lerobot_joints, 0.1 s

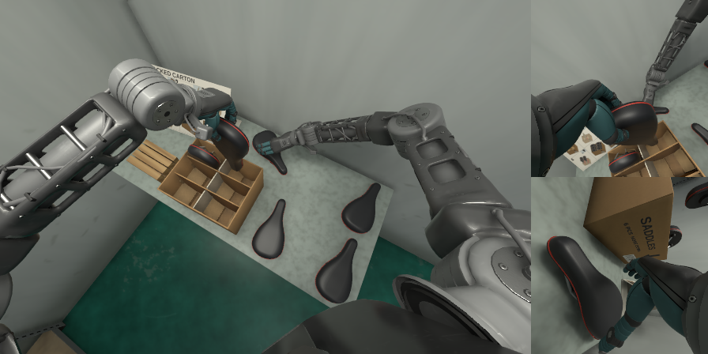R joints 67 45 -119 63 19 22 4, 608 -306 99, 62 -2 -78, 4 100 0, 96, tips 15 -27 115, 21 120 115, 4 121 116, -13 121 113. L joints 90 21 -83 96 79 -62 18, 518 -89 484, 0 0 -100, -52 85 0, 30, tips 13 -21 124, 24 -65 126, 7 -67 126, -10 -43 56. Torso joints 457. Base. Head -30 68. Camera 209 -29 896, 32 -19 -93, -50 -86 0
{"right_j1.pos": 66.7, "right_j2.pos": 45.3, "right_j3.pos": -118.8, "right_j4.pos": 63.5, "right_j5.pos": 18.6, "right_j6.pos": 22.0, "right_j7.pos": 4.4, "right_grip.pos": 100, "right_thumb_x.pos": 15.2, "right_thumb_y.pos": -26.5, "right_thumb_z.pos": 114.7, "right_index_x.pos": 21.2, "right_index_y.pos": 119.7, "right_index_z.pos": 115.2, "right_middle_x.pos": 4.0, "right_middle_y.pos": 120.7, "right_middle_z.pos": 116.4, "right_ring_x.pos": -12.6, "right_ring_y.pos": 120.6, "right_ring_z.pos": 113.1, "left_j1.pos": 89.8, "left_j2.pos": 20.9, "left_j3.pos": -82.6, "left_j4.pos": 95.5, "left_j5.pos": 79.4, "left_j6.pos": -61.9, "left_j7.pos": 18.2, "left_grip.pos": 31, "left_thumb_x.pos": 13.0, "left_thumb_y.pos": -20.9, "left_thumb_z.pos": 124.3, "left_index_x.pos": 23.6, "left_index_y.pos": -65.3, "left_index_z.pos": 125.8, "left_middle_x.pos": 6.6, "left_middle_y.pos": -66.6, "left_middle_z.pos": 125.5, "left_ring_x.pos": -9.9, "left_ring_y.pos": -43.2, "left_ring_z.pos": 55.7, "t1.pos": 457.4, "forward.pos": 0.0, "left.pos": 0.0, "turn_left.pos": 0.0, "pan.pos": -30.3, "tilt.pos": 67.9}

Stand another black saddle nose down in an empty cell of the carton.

{"right_j1.pos": 62.1, "right_j2.pos": 39.9, "right_j3.pos": -116.9, "right_j4.pos": 53.4, "right_j5.pos": 19.2, "right_j6.pos": 25.9, "right_j7.pos": 3.9, "right_grip.pos": 100, "right_thumb_x.pos": 15.6, "right_thumb_y.pos": -27.1, "right_thumb_z.pos": 114.7, "right_index_x.pos": 20.7, "right_index_y.pos": 119.8, "right_index_z.pos": 115.6, "right_middle_x.pos": 4.4, "right_middle_y.pos": 120.6, "right_middle_z.pos": 115.7, "right_ring_x.pos": -12.2, "right_ring_y.pos": 120.1, "right_ring_z.pos": 113.4, "left_j1.pos": 89.9, "left_j2.pos": 20.9, "left_j3.pos": -82.5, "left_j4.pos": 95.5, "left_j5.pos": 79.5, "left_j6.pos": -61.9, "left_j7.pos": 18.2, "left_grip.pos": 16, "left_thumb_x.pos": 16.9, "left_thumb_y.pos": -41.9, "left_thumb_z.pos": 119.3, "left_index_x.pos": 21.7, "left_index_y.pos": -52.3, "left_index_z.pos": 121.8, "left_middle_x.pos": 5.9, "left_middle_y.pos": -57.7, "left_middle_z.pos": 122.6, "left_ring_x.pos": -9.8, "left_ring_y.pos": -43.2, "left_ring_z.pos": 55.7, "t1.pos": 457.5, "forward.pos": 0.1, "left.pos": 0.2, "turn_left.pos": 0.0, "pan.pos": -30.4, "tilt.pos": 67.9}
